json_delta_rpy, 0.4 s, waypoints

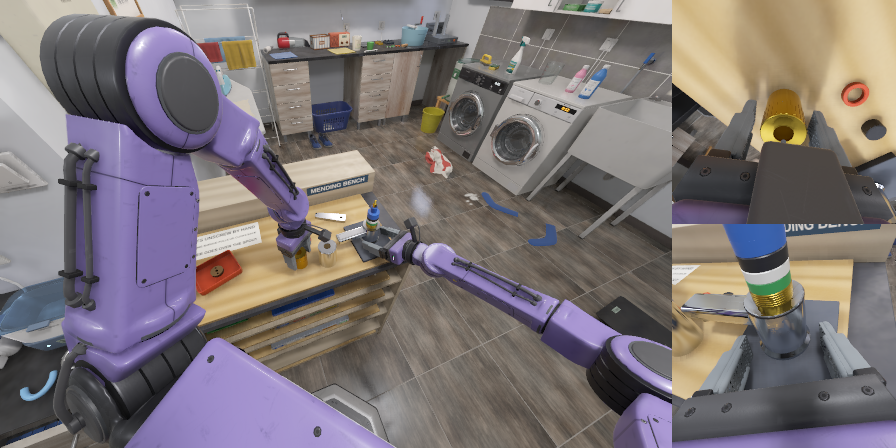R 581 117 41, 33 86 -39, 93 -35 0, 78. L 408 296 49, 0 0 -100, 100 -5 0, 63. Base. Head 26 48. Camera 116 33 610, 60 29 -74, 44 -90 0

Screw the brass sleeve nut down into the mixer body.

{"right": {"position": {"x": -0.3, "y": 0.0, "z": -16.7}, "rotation": {"roll": -1.9, "pitch": 0.6, "yaw": 0.2}}, "left": {"position": {"x": 2.8, "y": 0.1, "z": -1.4}, "rotation": {"roll": 0.1, "pitch": 0.0, "yaw": 0.0}, "grip": 0.41}, "base": {"forward": 0.1, "left": 0.0, "turn_left": 0.0}}
